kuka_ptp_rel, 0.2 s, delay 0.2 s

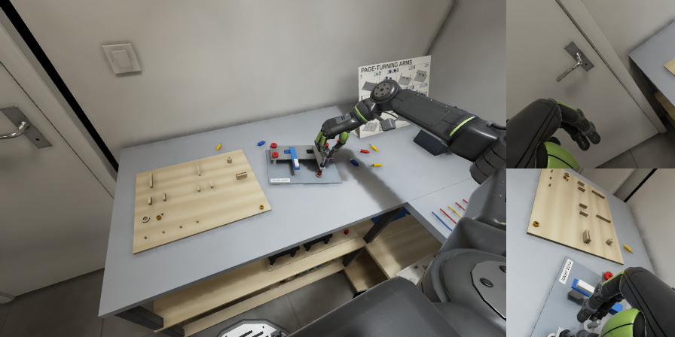R joints 76 75 -79 71 123 -72 -71, 471 -461 129, 0 1 -100, 49 87 1, 7, tips 15 36 124, 24 57 125, 7 60 125, -10 43 56, -22 42 51. L joints 123 84 -92 108 88 -85 25, 427 416 342, 0 -1 -100, -100 -1 0, 33, tips 15 -23 124, 24 -70 125, 6 -71 125, -10 -40 66, -21 -39 60. Torso joints 406. Base. Head -23 46. Camera 96 -32 576, 64 -27 -72, -39 -92 0

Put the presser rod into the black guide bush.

R: GRIP(0.0)
L: GRIP(33.3)
